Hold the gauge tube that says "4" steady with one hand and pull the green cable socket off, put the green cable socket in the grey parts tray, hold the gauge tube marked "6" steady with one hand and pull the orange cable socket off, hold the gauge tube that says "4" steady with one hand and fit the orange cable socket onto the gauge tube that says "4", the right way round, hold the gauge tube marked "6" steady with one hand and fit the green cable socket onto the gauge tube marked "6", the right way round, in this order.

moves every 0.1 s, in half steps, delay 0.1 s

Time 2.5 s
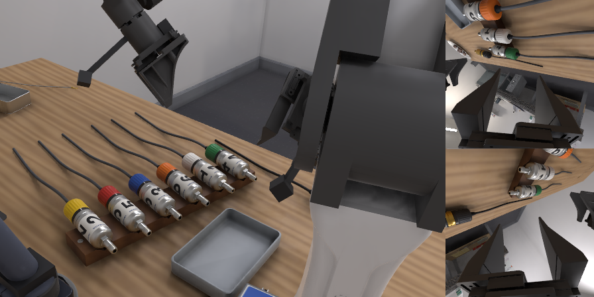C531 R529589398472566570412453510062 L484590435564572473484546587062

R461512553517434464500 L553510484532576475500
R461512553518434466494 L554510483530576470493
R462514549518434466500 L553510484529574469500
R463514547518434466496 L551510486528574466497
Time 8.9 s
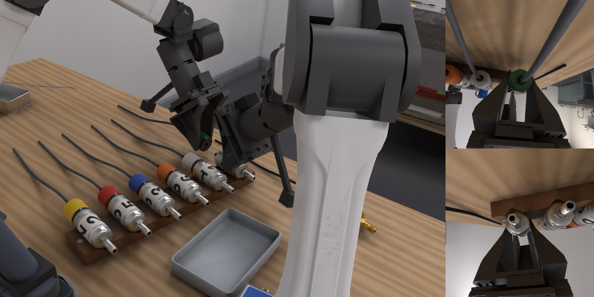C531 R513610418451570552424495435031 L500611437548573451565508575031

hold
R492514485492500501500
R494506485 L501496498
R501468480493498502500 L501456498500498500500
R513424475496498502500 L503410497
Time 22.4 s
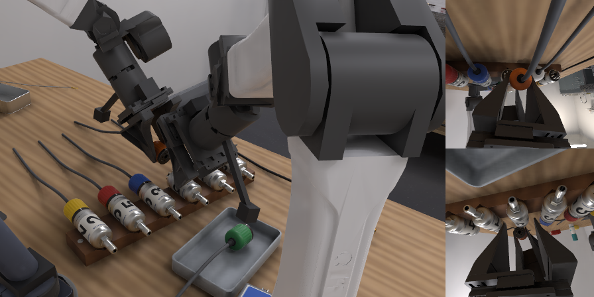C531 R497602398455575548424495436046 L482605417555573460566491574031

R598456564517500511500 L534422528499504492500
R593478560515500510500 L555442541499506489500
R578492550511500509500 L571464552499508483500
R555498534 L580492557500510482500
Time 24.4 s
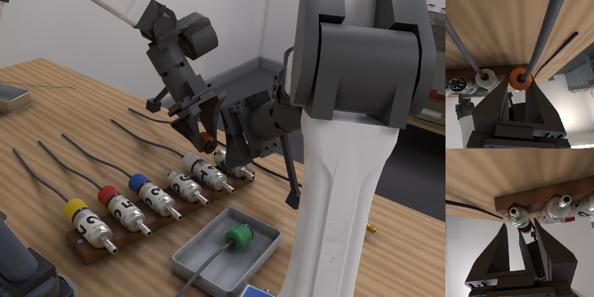C531 R516608417449566555423494436046 L502610431554573459573484567031

R498522499 L505510497
hold
hold
hold
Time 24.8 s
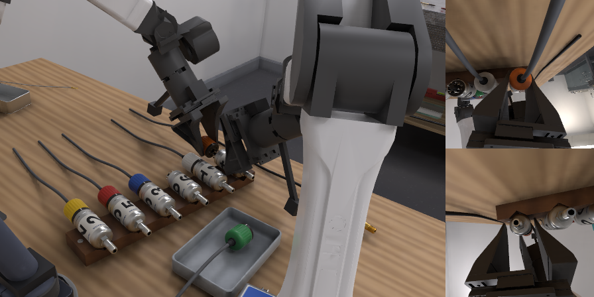C531 R516610417449565556423494436046 L503611430554574459573483567031

R498504499501498498500
R498500499503498497468
R500498500
hold
hold
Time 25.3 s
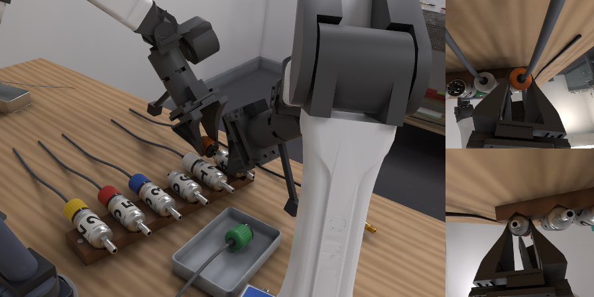C531 R516611416449565555424495436031 L503611430554574459573483567031

R503502497501500498500 L501504498
R504524477490502497500 L509502492501502498500
R505548454478502495500 L517502486500504497500
R507552451475504495500 L517504483498504496500
R503552450 L514504483495504496500
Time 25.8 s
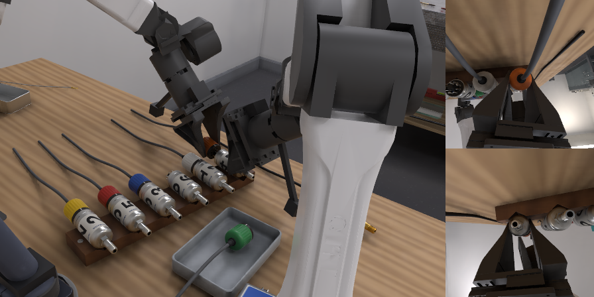C531 R516611416449566555424495436031 L504611429554573459573483566031

L513506482
L514506480493504496500
L514498483481502497500
L517492483470502496500
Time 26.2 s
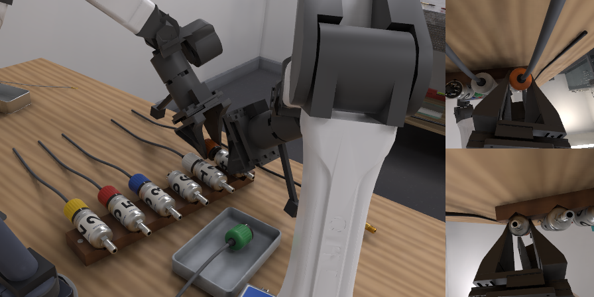C531 R516611416449566556424495436031 L505612429554573458573483566031

L517490483482504475500
L517488483499504457500
L517488480494504466500
R502550454 L519484474483508489500
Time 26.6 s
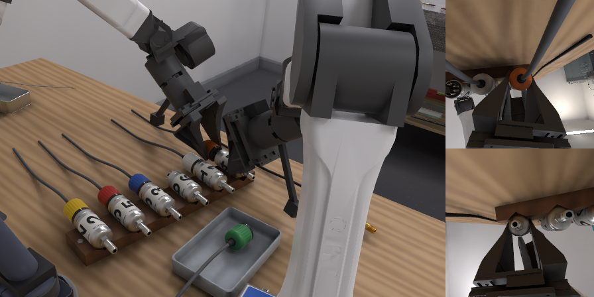C531 R516611416449566556423495436031 L505612429562564455570479568031

R488544464483496499500 L528472451476516491500
R477538475489492501500 L536462426477522481500
R474536478489492501500 L537460424479522475500
L536462426481522476500
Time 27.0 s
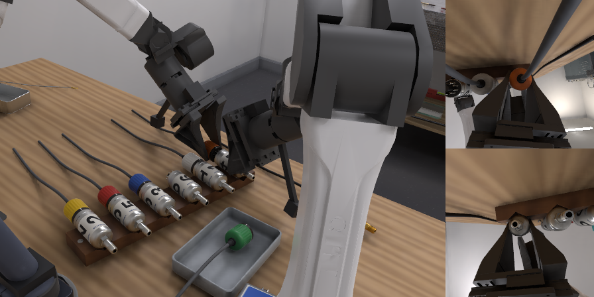C531 R516611416449565556424495436031 L506611428561562452571483568031

L538462427
hold
R475540477 L540458421478524476500
R469556471483490501500 L550452391472532471500
R463572466477488502500 L563442354466540466500
R454580464478486505500 L569428328457548461500
R445582466479484506500 L573416305451558456500
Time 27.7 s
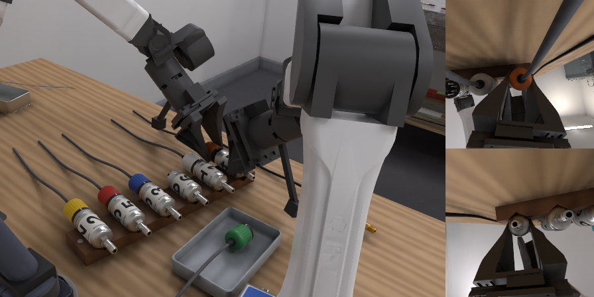C531 R516611416448566555424494435031 L506612426562562451571483568031

R434576476485480508500 L575402281444568448500
R422568487491476511500 L577388253437576442500
R408556498500468513500 L577372231428586434500
R397544507507462516500 L577360212421592429500
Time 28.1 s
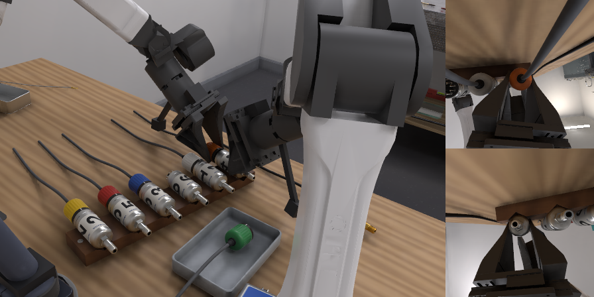C531 R515611416448565555424494435030 L506611425561561449572484567031

R410546511504470514500 L574364225422586434500
R424554512498482512500 L567374246423574446500
R428562502494482510500 L569382263430570446500
R500500500500500500500 L500500500500500500500
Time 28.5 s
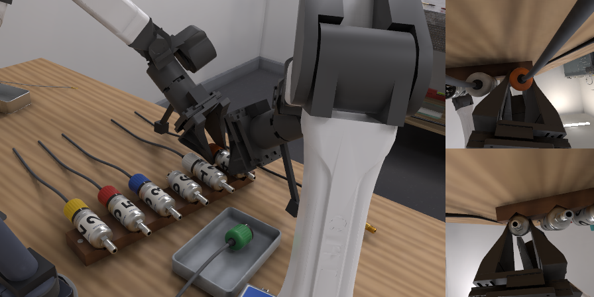C531 R516611416447565554425493435030 L507612422560560447573484566031

hold
hold
hold
hold
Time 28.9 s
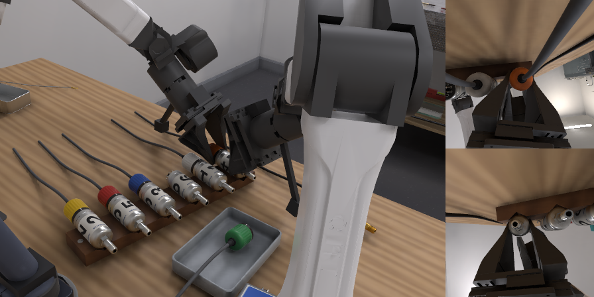C531 R516611416448566554424494435030 L507613425561563452571483568031

R498536472486504498500 L490506512499500504500
R504566449473508495500 L478518536505492512500
R504570443470506493500 L475522533507490514500
R504570443 L471524531
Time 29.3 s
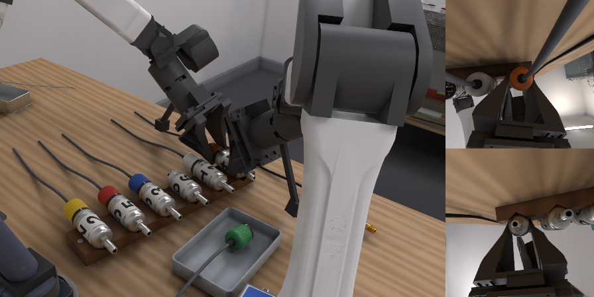C531 R516611416448566555424493436030 L508612427562563454570482569031

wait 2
R501540467484502497500 L483512504498498509500
R500516487496500499516 L493504484495504503512
R501512490497500500500 L495504481493504502500
R501512490
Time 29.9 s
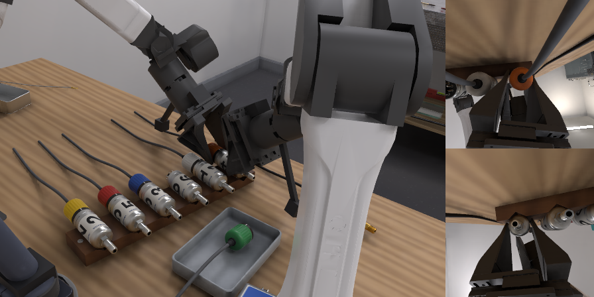C531 R517611416448565555424494436046 L508612426562562452571482568043

hold
R499506489 L495498493
R509468489497500497500 L498456493
R517426486498500496500 L504410493500496503500
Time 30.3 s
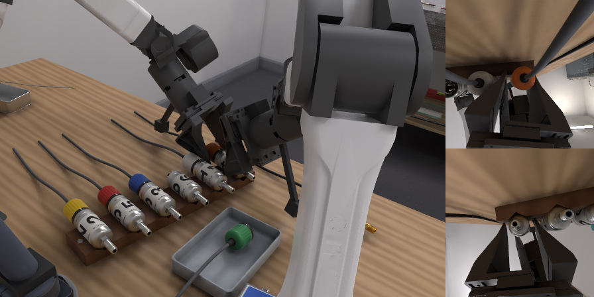C531 R517611416448565555424493436046 L507611425561562451571483568043

R528388485 L508390478502476501500
R540372484502500494500 L509398455502454504500
R561392471499498492500 L508430434501436508500
R577424455495498491500 L505464423500428513500
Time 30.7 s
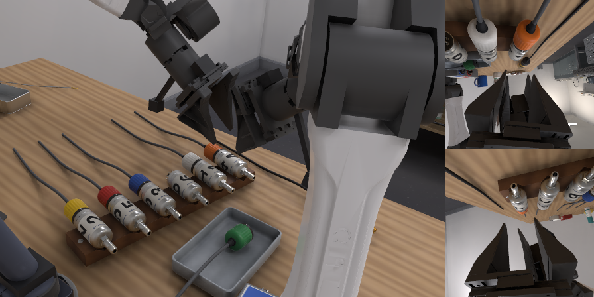C531 R522594413450568554423495436046 L509595420567563462560485579043

R582462449489498491500 L500486422498424514500
R573488454488500493500 L500494422498424514500
R553496468492500494500 L501496425500424513500
R535498480495500496500 L503498424501422514500
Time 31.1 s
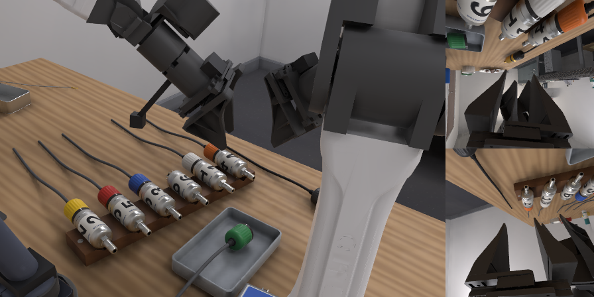C531 R535588405453574549424495436046 L510592407572569492521489597043

R522500490 L503498422501422514500
L504496420501424511500
L504498417501426511500
L503502416500426513500
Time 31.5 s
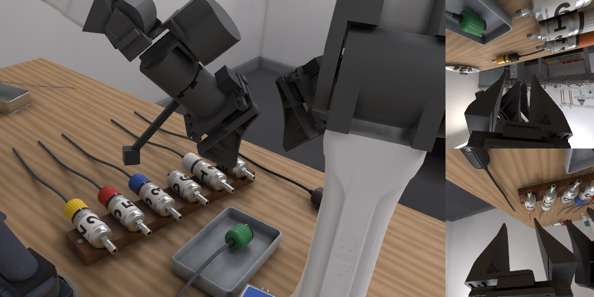C531 R538588403454575548424495436046 L510592394563574524477488597043

L501508418501426514500
L499516418501426514500
L495522428501434511500
L493526440499444510500
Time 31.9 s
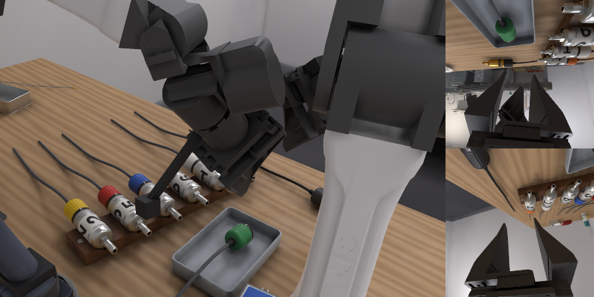C531 R538588403454575548423495436046 L511593380541578547439485578043

L492522457501462508500
L494518469500474506500
hold
L499506492
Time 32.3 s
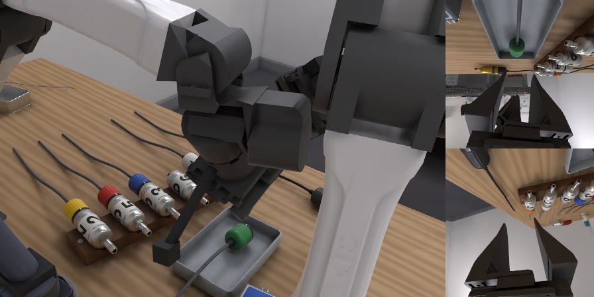C531 R538588403454575548423495436046 L510597373526579555423482562043

hold
hold
L511534515502498504500
L521564531505496507500
L521582534
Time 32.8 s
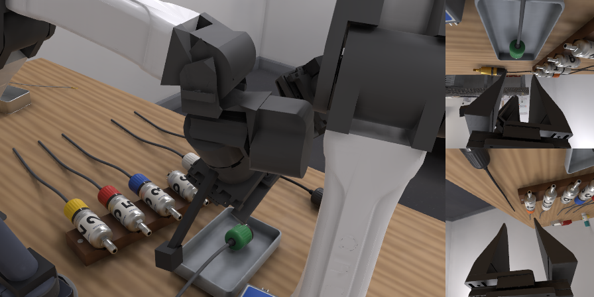C531 R538588403454575548423495436046 L510598373525579555422482560043

L515580531504498508500
L508562522
L505546512
L500534506
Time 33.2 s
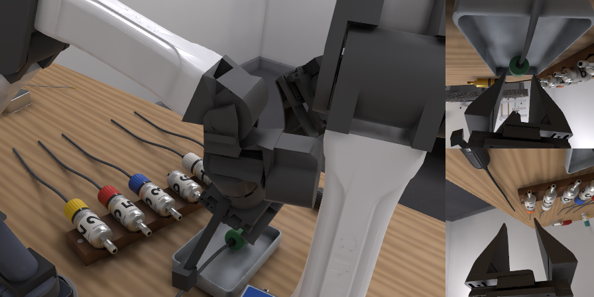C531 R538588403455575548423495436046 L514610378522579557422479559043

L500524503
L499516502
hold
hold
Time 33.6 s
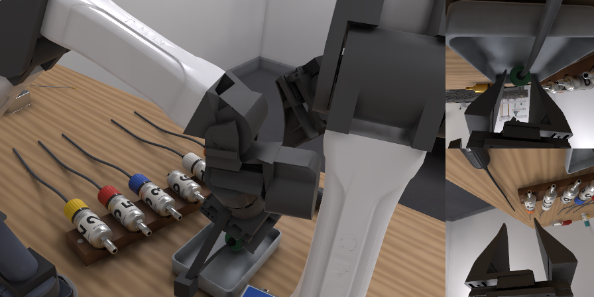C531 R538588403455575548423495436046 L514614378522579557422479559043

L500508506500498500500
L503506505
L503506505
hold
L503502503500500497472
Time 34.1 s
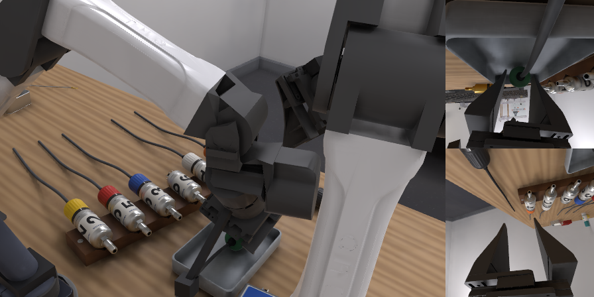C531 R538588403455575548423495436046 L514614378521579557422479559043

hold
hold
hold
L502498501
L501480498
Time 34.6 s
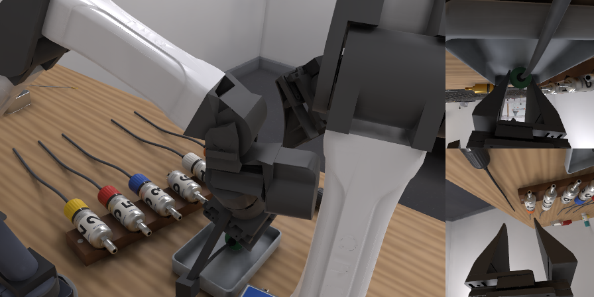C531 R538588403455575548423495436046 L514614378522579557422479559031

L502456494
L502428488500500497500
L497410482
L490414478498500499500
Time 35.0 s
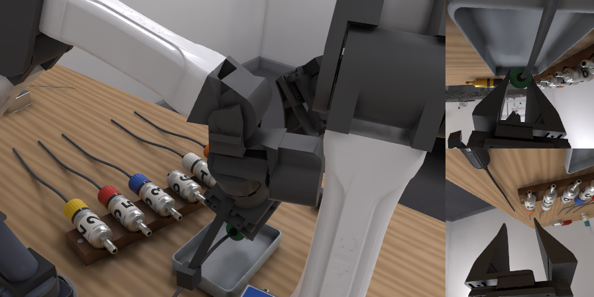C531 R538588403455575548423495436046 L514607377522579557422479559031

L487426478500500500500
L490446484
L495464491500500500500
L497480495
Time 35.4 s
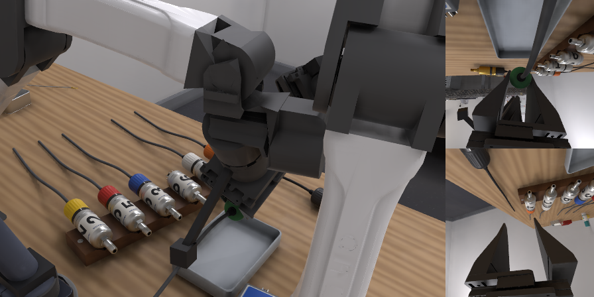C531 R538588403455575548423495436046 L512596374522579557422479559031

hold
L500498497
hold
hold
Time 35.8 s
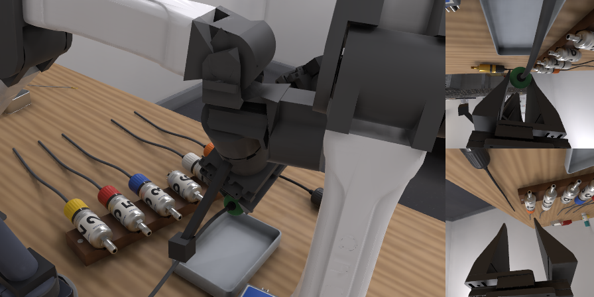C531 R538588403455575548423495436046 L512594374522579557422479559031

hold
L489486519497524497500
L474474541494548492500
L456468555492568488500
L454464561491572482500
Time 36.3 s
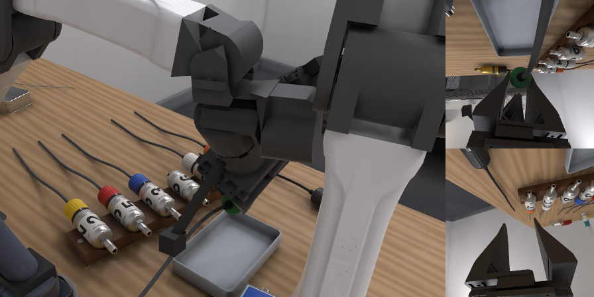C531 R538588403455575548423495436046 L511595376528580553429480568031

L456476562491574482500
L454492561493576484500
L451504558496576486500
R496500499 L451506555496576486500
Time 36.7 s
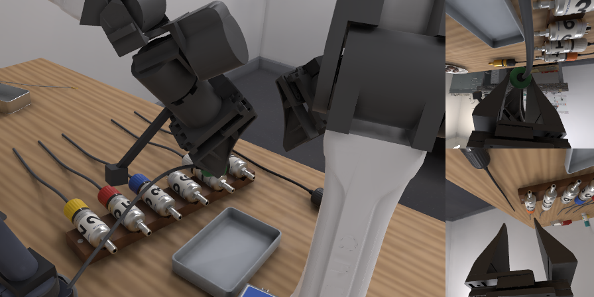C531 R538588403455575548423495436046 L503590387554579530463491592031

R461504491503500503500 L454500555494576485500
R422506481506502505500 L456496555493576484500
R391510471506500505500 L456496555491576482500
R382510466508500506500 L454500555491576482500
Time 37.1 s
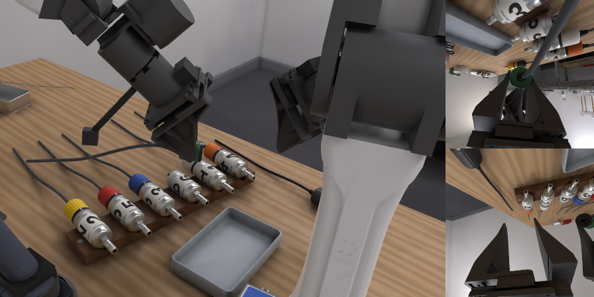C531 R533589402454573550423495436046 L495592396565576499507496600031

R385514466508500506500 L458504556491574482500
R388516466506502505500 L459506555491572482500
R399514470505502504500 L464514549492564485500
R414510475505502504500 L472518542492552485500
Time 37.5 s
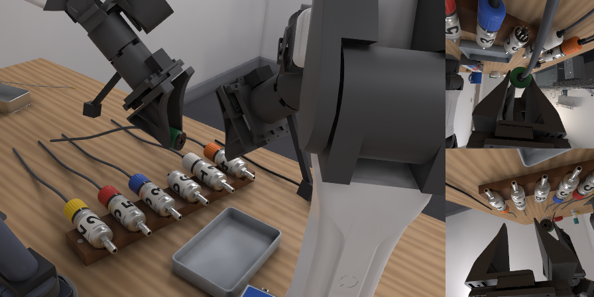C531 R512591396451569553424495435046 L487593406563570466549498587031

R439504483 L483514533495536488500
R459502487 L489508522496524489500
R480500493 L497502513
R490500497
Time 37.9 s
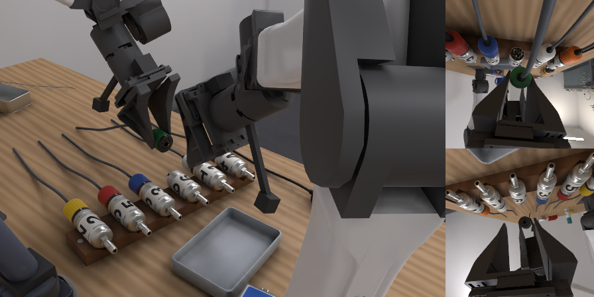C531 R500592393450567554423495436046 L482597412555565448569498572031

hold
R498500499
R497506500 L504500501498502499500
R488538511 L504522498505504504500
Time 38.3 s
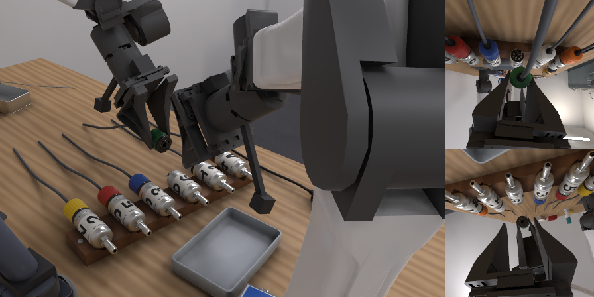C531 R499592393450568554423495436046 L482597412555565447571498570031

R482570521500500500500 L502546494509504508500
R481588523 L502560494514504509500
R484584516 L504560493512504507500
R491564508498500499500 L506548492509504505500
